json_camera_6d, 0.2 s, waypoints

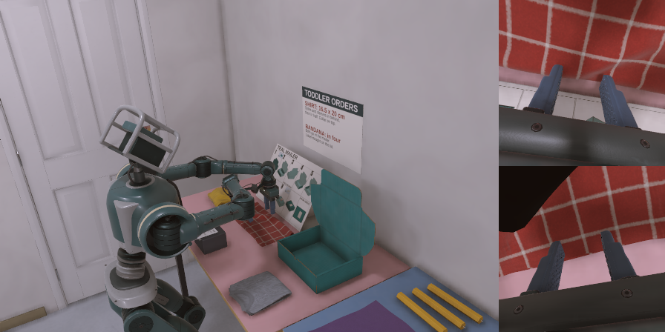R -6 234 1922, 36 79 51, 43 34 -84, 44. L 97 204 1971, 6 91 40, -44 -33 83, 44. Base. Camera 1055, -8 -91 -41
{"right": {"position": [-0.006, 0.234, 1.922], "rotation": [0.829, -0.516, 0.214, 0.429, 0.343, -0.836], "gripper": 0.044}, "left": {"position": [0.097, 0.204, 1.971], "rotation": [-0.896, 0.229, -0.380, -0.439, -0.333, 0.835], "gripper": 0.044}, "base": [0.000, 0.000, 0.000]}

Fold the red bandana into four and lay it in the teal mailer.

{"right": {"position": [-0.005, 0.244, 1.927], "rotation": [0.829, -0.516, 0.214, 0.429, 0.343, -0.836], "gripper": 0.044}, "left": {"position": [0.098, 0.215, 1.974], "rotation": [-0.896, 0.228, -0.380, -0.439, -0.332, 0.835], "gripper": 0.044}, "base": [0.000, 0.000, 0.000]}
